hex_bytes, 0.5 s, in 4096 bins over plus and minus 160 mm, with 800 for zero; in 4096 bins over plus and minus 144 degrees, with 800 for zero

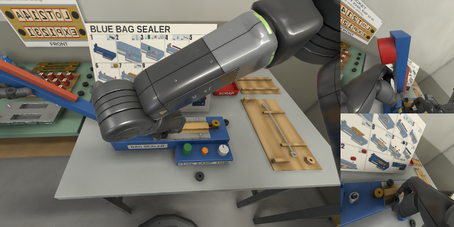R -15 359 227, -1 100 0, 63 1 78, 9, tips 16 30 124, 15 64 125, 7 45 63, -10 43 56, -22 42 51. L -290 204 245, 98 17 4, 4 0 -100, 16, tips 15 -25 124, 15 -66 126, 6 -45 62, -10 -43 55, -22 -41 51. Base. Head -4 40. Camera 446, 1 77 64, 100 -2 0

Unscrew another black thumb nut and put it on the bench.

7FB7F97FB8047F9485FFF8008008008008008008008008008008008008008008008017FB807800800800FD0800800800800800800800800800800800800800800800800800800800800
